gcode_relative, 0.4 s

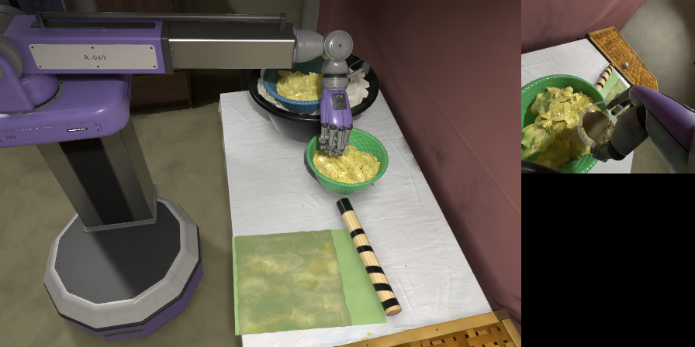R 206 727 166, -6 -12 -99, 100 3 -6, 64, tips 15 7 123, 21 88 122, 4 84 123, -12 80 120, -27 82 106. Camera 923 441 920, -64 9 -76, 15 99 -2

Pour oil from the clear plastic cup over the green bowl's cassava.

G91 G1 X-0.5 Y3.0 Z2.8 A-4.3 B-0.4 C0.0 S49.1
